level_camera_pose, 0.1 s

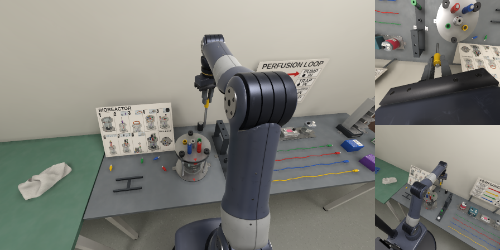R 88 376 554, 1 100 0, -88 1 -48, 18. Base. Head -7 44. Camera 763, 0 69 72, 100 0 0
R522594389501600500412501452018 B500500500 E500500

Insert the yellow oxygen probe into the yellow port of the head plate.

R512592380500600499419500441000
